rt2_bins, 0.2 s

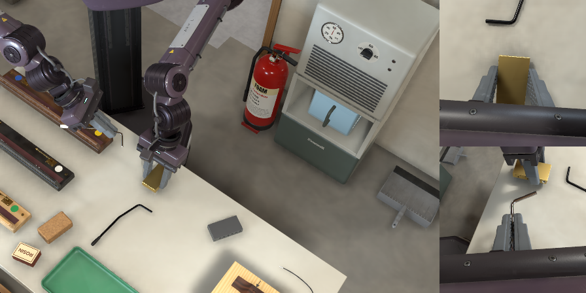R 529 -146 94, 36 57 -74, 85 -53 0, 3. L 645 -65 27, 16 -20 -97, -79 -62 0, 40. Camera 1333 -270 1208, -51 27 -82, 32 94 11

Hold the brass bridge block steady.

0 128 128 128 128 128 128 255 127 127 159 128 128 119 186
